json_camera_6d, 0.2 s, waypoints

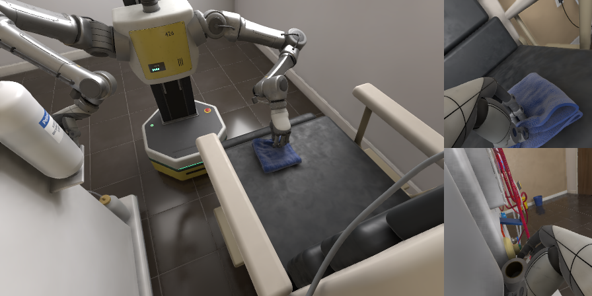R -482 8 652, -9 100 5, -99 -9 13, 39, tips 12 12 134, 16 89 135, 6 47 81, -11 43 71. L 227 -21 927, 6 68 73, -18 -71 68, 8, tips 16 -36 135, 25 -61 136, 7 -59 136, -11 -56 132. Camera 1299, -5 -61 -79
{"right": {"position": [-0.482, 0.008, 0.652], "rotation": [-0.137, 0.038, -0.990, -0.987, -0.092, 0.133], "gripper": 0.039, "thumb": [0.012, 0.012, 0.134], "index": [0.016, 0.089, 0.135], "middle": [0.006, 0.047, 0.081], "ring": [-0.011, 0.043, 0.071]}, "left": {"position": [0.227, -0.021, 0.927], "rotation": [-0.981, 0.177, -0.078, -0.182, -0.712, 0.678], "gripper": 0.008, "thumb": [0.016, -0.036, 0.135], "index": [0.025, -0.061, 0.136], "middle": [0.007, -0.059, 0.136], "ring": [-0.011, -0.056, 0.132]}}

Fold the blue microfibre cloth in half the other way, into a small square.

{"right": {"position": [-0.482, 0.008, 0.652], "rotation": [-0.132, 0.039, -0.990, -0.987, -0.094, 0.128], "gripper": 0.039, "thumb": [0.012, 0.013, 0.134], "index": [0.016, 0.089, 0.135], "middle": [0.006, 0.047, 0.080], "ring": [-0.011, 0.043, 0.071]}, "left": {"position": [0.227, -0.020, 0.926], "rotation": [-0.981, 0.177, -0.079, -0.183, -0.712, 0.678], "gripper": 0.000, "thumb": [0.017, -0.041, 0.134], "index": [0.025, -0.055, 0.135], "middle": [0.007, -0.053, 0.135], "ring": [-0.011, -0.052, 0.131]}}
